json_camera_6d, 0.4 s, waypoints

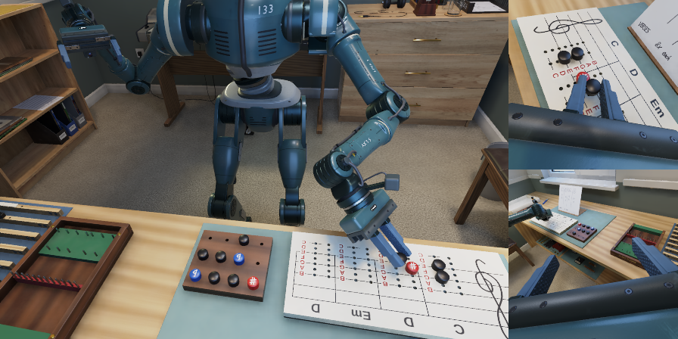R -409 -282 782, 48 74 -47, -86 29 -43, 110. L 281 166 592, 60 80 -9, -71 48 -52, 21. Base. Camera 1349, -6 -77 -63
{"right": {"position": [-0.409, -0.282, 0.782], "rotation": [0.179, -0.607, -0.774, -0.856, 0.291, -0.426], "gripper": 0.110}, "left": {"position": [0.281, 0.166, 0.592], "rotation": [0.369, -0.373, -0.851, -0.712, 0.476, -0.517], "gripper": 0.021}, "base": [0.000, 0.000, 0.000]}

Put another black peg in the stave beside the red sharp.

{"right": {"position": [-0.409, -0.282, 0.782], "rotation": [0.179, -0.607, -0.775, -0.856, 0.292, -0.426], "gripper": 0.110}, "left": {"position": [0.283, 0.183, 0.606], "rotation": [0.370, -0.374, -0.851, -0.710, 0.477, -0.518], "gripper": 0.000}, "base": [0.000, 0.000, 0.000]}
